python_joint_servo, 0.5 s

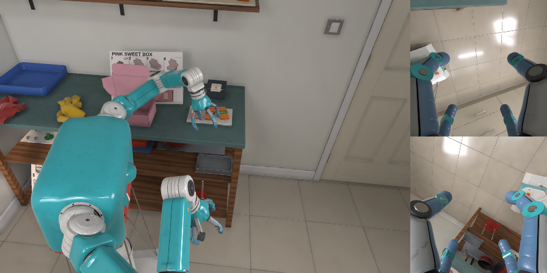R joints 74 70 -33 133 94 -100 -67, 386 -229 205, 35 12 -93, -78 58 -23, 97, tips 0 -55 123, 55 0 124, 0 55 124, -55 0 124. L joints 69 71 -29 117 -88 100 87, 451 281 214, 31 -15 -94, 85 49 20, 104, tips 0 58 123, 59 0 123, 0 -59 123, -59 0 123. Torso joints 355. Base. Camera 310 -748 983, 10 77 -63, 99 -10 3
right.servo_j([1.297, 1.227, -0.584, 2.326, 1.641, -1.745, -1.170])
right.gripper.move(0.097)
right.move_thumb(0.000, -0.055, 0.123)
right.move_index(0.055, 0.000, 0.124)
right.move_middle(0.000, 0.055, 0.124)
right.move_ring(-0.055, 0.000, 0.124)
left.servo_j([1.196, 1.246, -0.512, 2.036, -1.529, 1.748, 1.524])
left.gripper.move(0.104)
left.move_thumb(0.000, 0.058, 0.123)
left.move_index(0.059, 0.000, 0.123)
left.move_middle(0.000, -0.059, 0.123)
left.move_ring(-0.059, 0.000, 0.123)
torso.move(0.355)
base.move(0.000, 0.000, 0.000)

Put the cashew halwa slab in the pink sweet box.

right.servo_j([1.295, 1.227, -0.583, 2.323, 1.641, -1.743, -1.180])
left.servo_j([1.198, 1.244, -0.514, 2.035, -1.531, 1.749, 1.527])
left.move_thumb(0.000, 0.059, 0.123)
left.move_index(0.059, 0.000, 0.124)
left.move_middle(0.000, -0.059, 0.124)
left.move_ring(-0.059, 0.000, 0.124)
base.move(-0.087, -0.026, 0.300)
